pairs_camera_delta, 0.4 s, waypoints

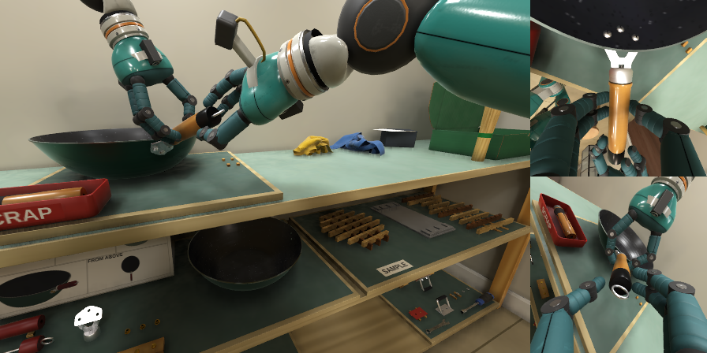R -81 -86 319, -75 15 64, 20 -87 44, 37, tips 0 -27 145, 12 27 146, -12 26 146. L -151 -82 377, 41 87 28, 53 -47 70, 21, tips 0 20 145, 12 -18 146, -12 -18 146. Base. Camera 942, 0 -95 -30

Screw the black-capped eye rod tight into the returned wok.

R: position x=+2 y=+0 z=+0 rotation rx=+38.6 ry=-7.5 rz=-32.6 grip=-1 thumb thumb_x=+0 thumb_y=+0 thumb_z=+1 index index_x=+0 index_y=+0 index_z=+0 middle middle_x=+0 middle_y=+0 middle_z=+0 | L: position x=+0 y=+0 z=+0 rotation rx=+0.0 ry=-0.1 rz=+0.0 grip=-15 thumb thumb_x=+0 thumb_y=-35 thumb_z=-20 index index_x=+0 index_y=+29 index_z=-14 middle middle_x=+0 middle_y=+32 middle_z=-17 | base forward=+0 left=+0 turn_left=+0.0
